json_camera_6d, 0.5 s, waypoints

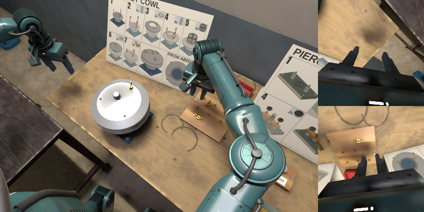R 139 -43 705, 5 49 87, -85 -44 29, 26. L -374 -142 759, 5 49 87, -97 -17 15, 68. Base. Camera 690, -5 -49 -87
{"right": {"position": [0.139, -0.043, 0.705], "rotation": [-0.525, 0.754, -0.394, -0.850, -0.438, 0.294], "gripper": 0.026}, "left": {"position": [-0.374, -0.142, 0.759], "rotation": [-0.222, 0.853, -0.473, -0.974, -0.169, 0.153], "gripper": 0.068}, "base": [0.000, 0.000, 0.000]}

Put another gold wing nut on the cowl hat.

{"right": {"position": [0.189, -0.030, 0.725], "rotation": [-0.517, 0.761, -0.392, -0.854, -0.428, 0.297], "gripper": 0.026}, "left": {"position": [-0.374, -0.142, 0.759], "rotation": [-0.222, 0.853, -0.473, -0.974, -0.169, 0.153], "gripper": 0.068}, "base": [0.000, 0.000, 0.000]}
